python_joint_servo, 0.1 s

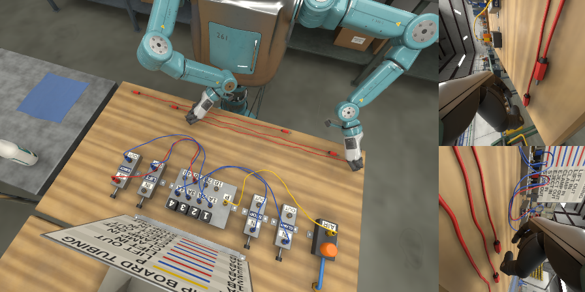R joints 87 -4 -127 108 54 -115 104, 356 -116 36, 2 -74 -67, 100 2 1, 13, tips 17 28 106, 18 67 108, 7 44 75. L joints 75 93 -117 115 -6 -60 62, 339 601 36, -2 74 -67, -100 -2 0, 12, tips 18 -27 107, 17 -66 108, 6 -43 74. Torso joints 370. Base. Camera 788 177 806, -39 -14 -91, -33 94 0
right.servo_j([1.512, -0.072, -2.223, 1.877, 0.936, -2.001, 1.809])
right.gripper.move(0.013)
right.move_thumb(0.017, 0.028, 0.106)
right.move_index(0.018, 0.067, 0.108)
right.move_middle(0.007, 0.044, 0.075)
left.servo_j([1.302, 1.620, -2.048, 2.003, -0.096, -1.044, 1.085])
left.gripper.move(0.012)
left.move_thumb(0.018, -0.027, 0.107)
left.move_index(0.017, -0.066, 0.108)
left.move_middle(0.006, -0.043, 0.074)
torso.move(0.370)
base.move(0.000, 0.000, 0.000)

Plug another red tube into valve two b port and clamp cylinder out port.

right.servo_j([1.473, -0.059, -2.218, 1.858, 0.895, -2.011, 1.793])
right.gripper.move(0.012)
left.servo_j([1.296, 1.606, -2.057, 1.990, -0.105, -1.044, 1.105])
left.gripper.move(0.013)
left.move_thumb(0.017, -0.027, 0.107)
left.move_index(0.017, -0.067, 0.108)
